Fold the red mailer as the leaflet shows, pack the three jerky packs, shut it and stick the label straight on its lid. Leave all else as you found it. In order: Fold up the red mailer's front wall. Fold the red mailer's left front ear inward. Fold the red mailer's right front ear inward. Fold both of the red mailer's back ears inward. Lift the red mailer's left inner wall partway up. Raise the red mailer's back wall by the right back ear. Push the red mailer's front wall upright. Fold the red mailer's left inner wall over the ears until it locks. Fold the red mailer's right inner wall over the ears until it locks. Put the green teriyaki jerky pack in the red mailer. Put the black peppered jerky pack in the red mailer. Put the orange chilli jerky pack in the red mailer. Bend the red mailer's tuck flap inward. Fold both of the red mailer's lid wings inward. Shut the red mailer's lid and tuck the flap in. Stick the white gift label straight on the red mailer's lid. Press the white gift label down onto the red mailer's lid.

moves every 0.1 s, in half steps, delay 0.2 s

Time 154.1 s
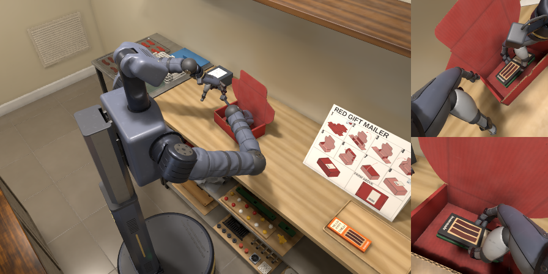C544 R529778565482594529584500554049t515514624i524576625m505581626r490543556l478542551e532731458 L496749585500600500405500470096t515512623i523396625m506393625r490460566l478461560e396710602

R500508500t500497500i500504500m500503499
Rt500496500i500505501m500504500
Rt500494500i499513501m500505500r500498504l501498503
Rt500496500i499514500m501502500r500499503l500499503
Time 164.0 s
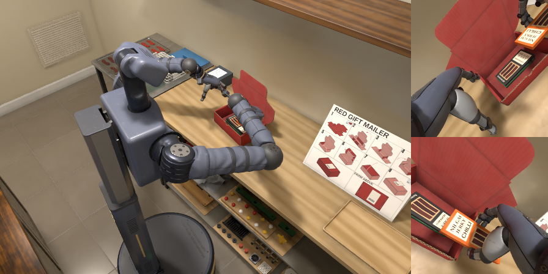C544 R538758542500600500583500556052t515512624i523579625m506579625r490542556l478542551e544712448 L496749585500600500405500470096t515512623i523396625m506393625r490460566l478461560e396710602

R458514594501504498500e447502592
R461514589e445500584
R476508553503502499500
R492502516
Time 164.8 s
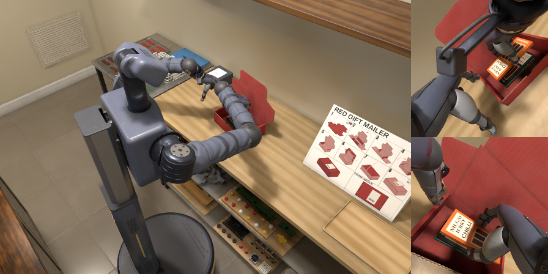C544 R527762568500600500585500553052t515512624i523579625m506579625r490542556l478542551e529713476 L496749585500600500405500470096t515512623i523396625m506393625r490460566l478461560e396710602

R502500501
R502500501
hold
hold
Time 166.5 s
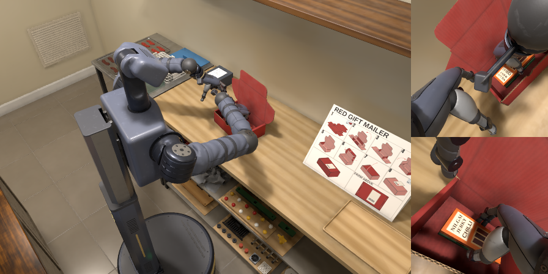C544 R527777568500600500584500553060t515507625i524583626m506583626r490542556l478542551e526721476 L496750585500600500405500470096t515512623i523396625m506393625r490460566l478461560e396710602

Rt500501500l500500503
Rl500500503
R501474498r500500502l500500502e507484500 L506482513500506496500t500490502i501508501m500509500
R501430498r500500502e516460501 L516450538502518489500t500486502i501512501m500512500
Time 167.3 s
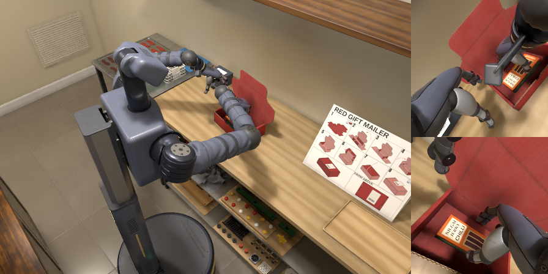C544 R527765568500600500584500555062t515508625i524585626m506585626r490541565l478539558e529714475 L500740593507600501402507481079t515500625i524408627m506405625r490460566l478461560e394707602

R504494493506464499500t500510500i500494500m500494500 L540434485506490480500t500498498i500511500m500512500
R503498492506464499500t500508500i500494500m500494500 L542440463504478482500t500492499i500512500m500512500e543498506
R500498493506462499500t500502499m500497499e522496464 L544444448504472482500t500489500i500512500m500512500e561506505
R503498492507462500500t500506498i499493499m500493498r500500498l500500498 L549446441504468482500t500488500i500512500m500512500e582514501
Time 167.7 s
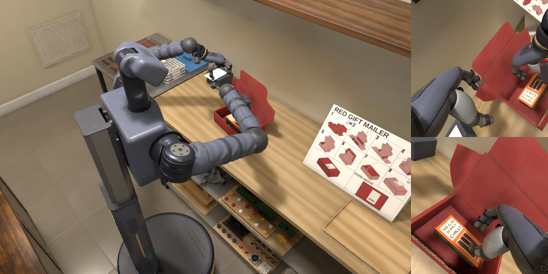C544 R528760566500600504568497573033t515522625i524570626m506570626r490540566l479539559e535713468 L508724596522598503403522487061t515495625i524418625m506421625r490460566l478461560e398706603

R504498493506462501500t500502499i500498499m500498499r500499500l500500501 L561456448503472483500t500489500i500512500m500511500
R504500493504462500500t500507499i500497499m500497499r500500499l500500499 L577472463504482490500t500489500i500505500m500506500
R504500493506464499500t500499501i500502500m500502501r500500501l500500501 L590490481503490495500t500489500i500506500m500504500
R503500492506464499500t500501500i500499500m500499500 L599502496t500489500
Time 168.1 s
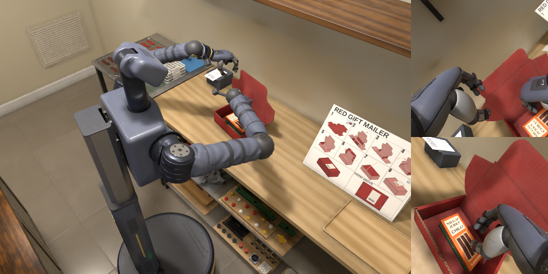C544 R528759565499600508545493589020t515528623i523564625m506564624r490540565l479539559e539713461 L520712585533594512412535468032t515482624i524434626m506436626r490460566l478461560e415708604

R503500492506462499500t500497501i500502501m500502501 L577528501500500496500t500496499i499505499m500503499
R504500493507462500500 L535566501503502492500t501484495i498510497m500508496r500499498l501500498
R503502492507462500500 L502570501504500490500t500496499i500502499m500501499r500500501l501500500e473536497
R500502493506462499500 L493536503t501487496i499505498m500505498r500500499l500500499
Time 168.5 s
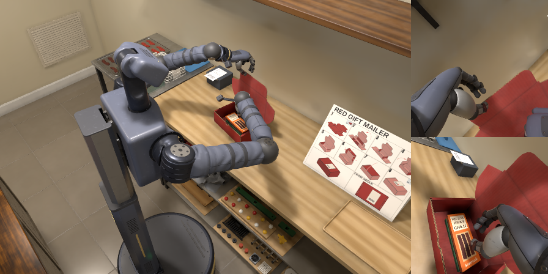C544 R529760563498599511517489598020t515529624i524565625m506564625r490540566l478539559e542712455 L539713582535592514415538464015t515469624i524440625m506440625r490460566l478461560e434711599

R501502494506462499500 Lt501485495i499508497m500506497r500500497l500500497
R504502493506462499500 L501502498t501486495i499507497r500500497l501500497
R504504493506462499500 L501500498t501491497i499507498m499504499r500500497l501499497
R501504494506462499500 Lt500496499i499504499m499502500r500500497l501499498
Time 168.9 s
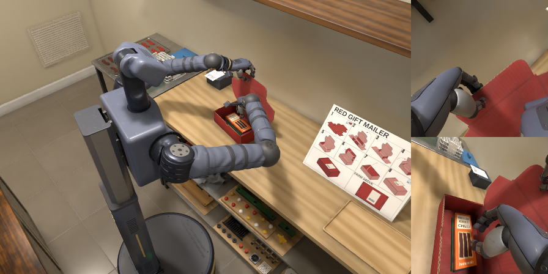C544 R529760562495599515489485598023t515528624i523566626m506566625r490540566l478539560e542713452 L540722583539591516416542465000t516460622i523444624m506446623r490460564l479461558e431716599

R500504496506462499500 Lt500499500i500503500m500501501l500500498
R502504497506462499500 Lt500502501i500502500m500500501r500500497l500500498
R504522493503470499500 Lt500503501i500501500m500499500r500499498l500500498
R504558490501482498500e486526508 Lt499502501i500502500m500501500l500499499
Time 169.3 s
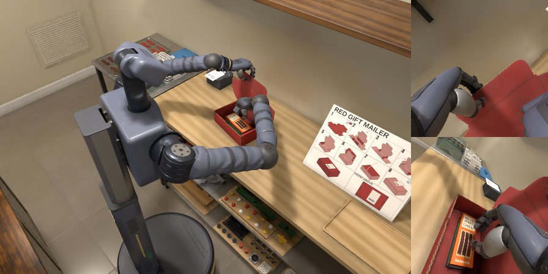C544 R529761561491598517462481590023t515528624i523566626m506566625r490540566l478539560e541717453 L540722583539591516416542465000t516460622i523444625m506446624r490460560l479460555e431716599

R503568492501492498500e486530503 Lm500500501r499499501l500499501
R500552496e489524503 Lt499501501i500501500r499499502l500500502
R500528500 Lr500500503l500501502
R500512500500500500500 Li500501500r500500503l501501502
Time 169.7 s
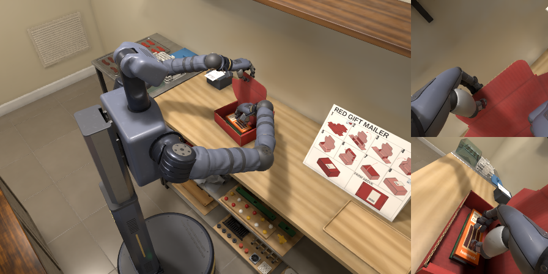C544 R530770559489598517448480583023t515528624i523566626m506566625r490540566l478539560e538722455 L540722583539591516416542465003t515463623i523444625m506446625r490459559l479459553e431716599

Lm500501500l501501502
Rt499498501 Lr500500502
Rt499497501 Ll500500502
Li500501500
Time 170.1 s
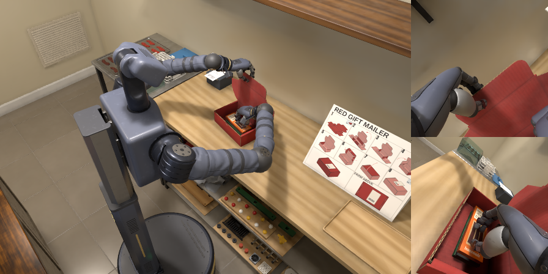C544 R530773559489598517448479583022t515529624i523566626m506566625r490540566l478539560e537724455 L540722582539591516416542465004t515464624i524444625m506446625r490459562l479460556e431716599

Lr500500501
Rt499496501 L504502505
hold
L502502504
Rt499495501
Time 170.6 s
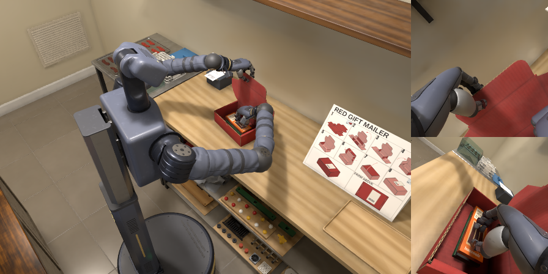C544 R530773559489598517448480583022t515529624i523566626m506566625r490540566l478539560e537724455 L540722583539591516416542465004t515464624i524445626m506446625r490459564l479460558e431716599

Lr500501501
Rt499495501
Rt499495501 L502502501500502500500
L504502500502502497500
Rt499494501 L502504501507500485500
L498506499511500471500
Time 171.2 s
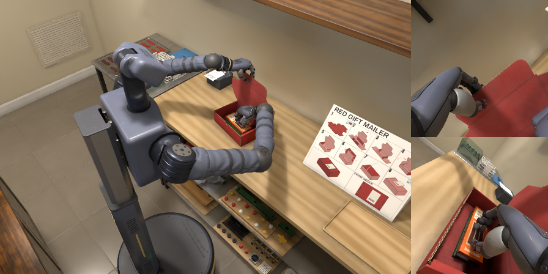C544 R530773559489598517448480583022t515528624i523566626m506566625r490540566l478539560e537724456 L540722583539590516416543466004t515464624i524445626m506446625r490460565l479460558e431716599

L497508498514500466500
Rt499494501 L497510498515500465500
L498510499515500465500
L498512499515500465500t501499500
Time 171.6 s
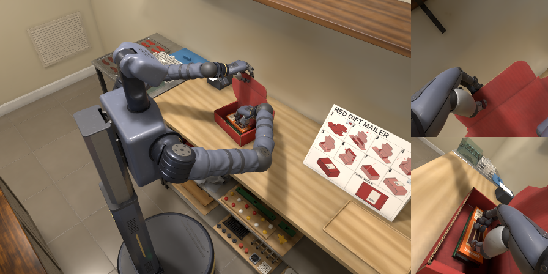C544 R530773559489598517448480583023t515528624i523566626m506566625r490540566l478539560e537724456 L540723583557579524427562470005t515465624i524443626m506446625r490460565l479460558e425721598

L495512497514502466500
L493512496512502470500
L494512494512500470500e475548472
L494512494512500470500e478552467
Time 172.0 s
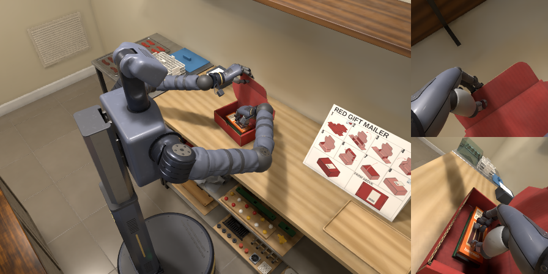C544 R530773559489598517448479583023t515528624i523566626m506566625r490540566l478539560e537724456 L539723582574559531445580478007t515465624i525439627m506446625r490460565l479460558e418732594

L494514494512502470500e478556460
L494514494512502470500
Rt500494502 L496516495511500471500
L498518496511500474500
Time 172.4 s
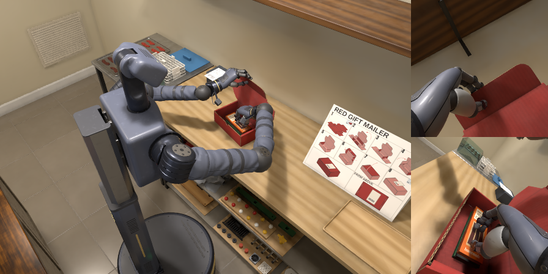C544 R530773559489598517448479583023t515528624i523566626m506566625r490540566l478539560e537724456 L537723581585539535464592485009t515466625i525437627m506446625r490460565l479460558e413742588

L498518496511500474500
L498518496510500473500
Rt500493501 L499518497510500473500
L496520495509502478500
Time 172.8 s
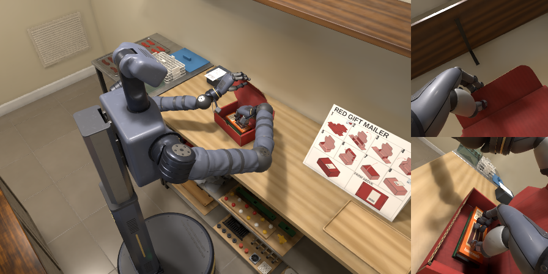C544 R530772559489598517448479583023t515528625i523566626m506566625r490540566l478539560e537724456 L535725580591519538483598493009t514466625i525437627m506445626r490460565l479460558e410752578

Rt500493500 L483534485505502492500
L472550480499502506500
L477564483493500515500t500499500
L488560493493500519500t500502500i499502498m500496499r500500501l500500501
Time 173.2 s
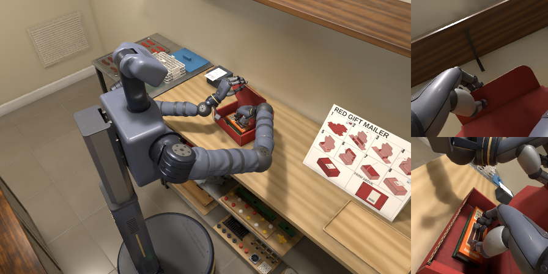C544 R530773559489598517448479583023t515527624i523566626m506566625r490540566l478539560e537724456 L532728577592507538494600498008t515464624i525438627m506445626r490460565l479460558e409755575

L500528500m500499497
L507486504i498501498m500500497
L515462510t500501500
L515454510499500502500i499502498e516492512
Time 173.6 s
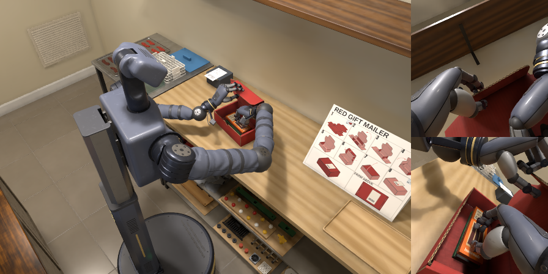C544 R530773559489598517448479583024t515527624i523566626m506566625r490540566l478539560e537724456 L529735575591516537485599494013t515466624i524438626m506438626r490460566l478461559e403756574

L490448494497500505500i500502499m500501501e496488514
Rt500494502 L464444478497500508500e476484516
L469464481i501500501
L490488494
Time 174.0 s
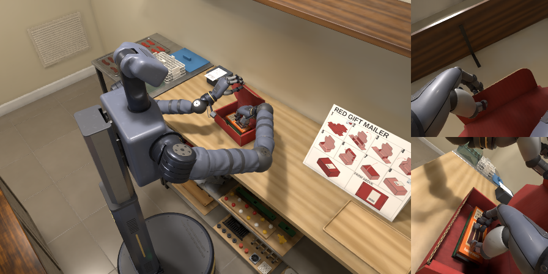C544 R530773559489598517448479583024t516527624i523566626m506566625r490540566l478539560e537724456 L528725575591520537482598493012t515466624i523440624m506439625r490460566l478460559e404754576

Li500499501
L503502502
R502506497 L499500506499502502500t500501500i500499500m500499500
R505468496 L485496531497510512500
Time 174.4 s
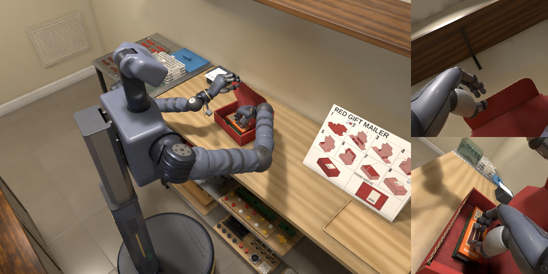C544 R530773559489598517448479583023t516527625i523566626m506566625r490540566l478539560e537724456 L525722573591521537481598493012t515466624i524440625m506440625r490460566l478460559e402753577

R512426489502502501500t499501500i500495500m500496500 L471492555496520521500t500501500
R528416466508504503500t500508498i500498499m500498499 L464488562496526526500
R548436438510508506500t501515497i500495499m500496499r500500498l501500498e529484424 L462490561495526527500e430380563
R562454423514510508500t500504499i500499500m500499500r499500500l501500500e524494409 L465488560495526527500
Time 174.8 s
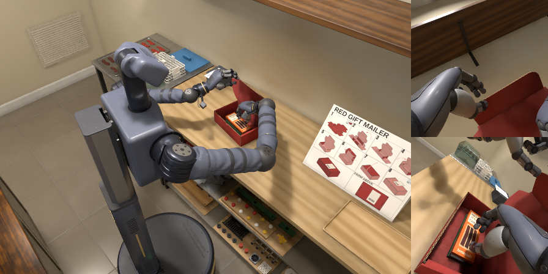C544 R532762557489598519448478583023t515525625i524564626m506564625r490540566l478539560e539720454 L521721581591531527469595493013t515467624i524439625m506439625r490460566l478460559e395744584

R567464419515510510500t500506498i500496499m500497499r500500499l500500499 L468490563495526527500
R567470419515510510500t500498501i500500501m500499501r500500501l500500501 L471496562495526527500
R565468425515512510500t500502500i500499500m500499500 L476502558495524527500
R556474445511516512500t501508498i499496499m500496499r500501498l500501498 L484508549488514523500
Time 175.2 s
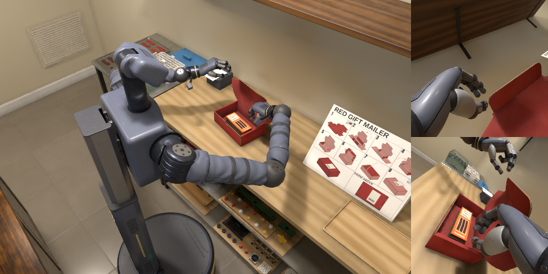C544 R545752541485594530456467584010t515535623i524560625m506561624r490540565l479539559e544719435 L513720594586551507449586498014t515468624i524439625m506439625r490460566l478460559e381721595

R545484466508520514500t500498501i500501500m500501500r500500501l500500501 L493512538481502519500
R528492485504524517500m500502501r500500501l500500501e499498471 L499514528476494516500
R515496495501526517500m500502501 L500512523475490513500
R508496498500522514500 L500510519478488510500
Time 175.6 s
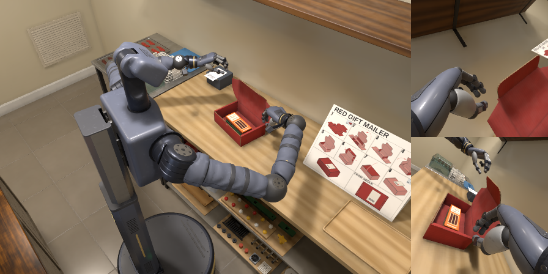C544 R556747531481590540472456585008t516536623i523560625m506560624r490540565l478539559e544721421 L510722603577564494436576493014t515468624i524439625m506439625r490460566l478460559e379711597

R506500499500518512500 L500510514483490508500
R506498499499516509500 L500510512486492508500
R506498499499514509500 L501510510487492506500
R506498499501514510500 L503512511486492508500
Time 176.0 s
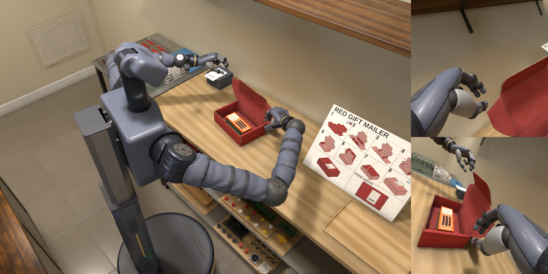C544 R558746531478588543490454588014t515533625i524562625m506561625r490540566l478539560e544721417 L510724607572568489432569477014t515468624i524439625m506439625r490460566l478460559e380701600

R506500499501518510500 L503514514483490508500
R506500499500518512500 L503514514481490507500
R506498499500518512500 L503516514480490509500
R510498499500524514500 L507520516476488511500
